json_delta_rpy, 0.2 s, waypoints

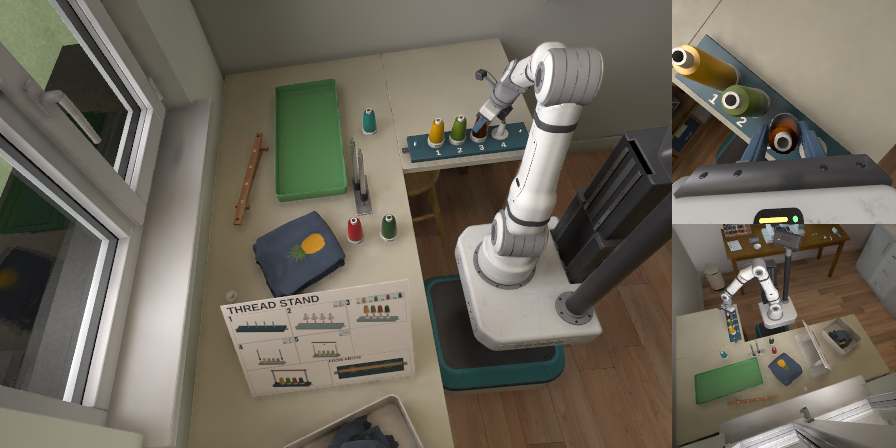R 36 -430 878, 21 -21 -95, -72 -70 0, 42. Base. Camera 439 497 1907, 6 -52 -85, -99 7 -11

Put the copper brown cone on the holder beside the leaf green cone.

{"arm": {"position": {"x": 0.0, "y": 0.0, "z": -0.2}, "rotation": {"roll": 0.0, "pitch": 0.1, "yaw": 0.0}, "grip": 0.59}, "base": {"forward": 0.1, "left": 0.0, "turn_left": 0.0}}
